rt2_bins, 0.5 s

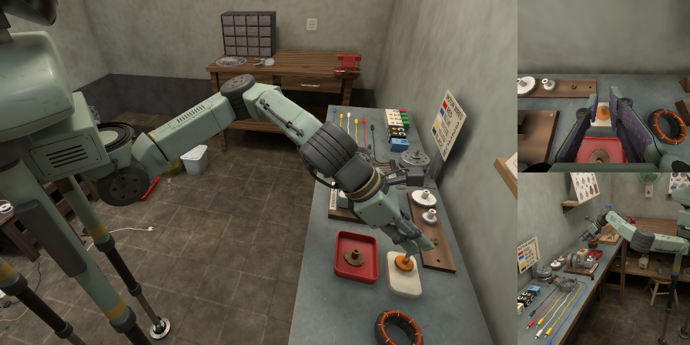R 645 -485 111, 48 -54 -69, -75 -67 0, 18. Base. Camera 243 -603 524, 41 67 -62, 84 -55 -4

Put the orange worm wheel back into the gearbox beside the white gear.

0 127 129 112 128 128 128 216 128 128 128
